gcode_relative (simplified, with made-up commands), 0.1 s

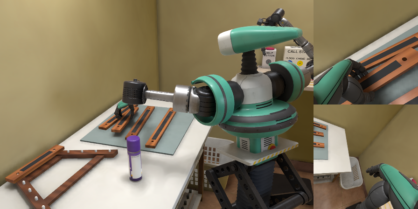R 367 -371 380, 0 0 -100, 100 0 0, 96, tips 15 -12 123, 21 106 124, 4 106 125, -13 107 122, -28 104 102. L 647 312 48, 9 -6 -99, -71 -71 -2, 44, tips 16 -17 124, 20 -76 126, 4 -76 125, -13 -76 121, -28 -73 109. Base. Camera -752 877 698, 82 -45 -36, -49 -87 -3

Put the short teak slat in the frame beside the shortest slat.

T2 G91 G1 X-9.1 Y17.4 Z10.8 A0.3 B-0.3 C-0.4 S29.2
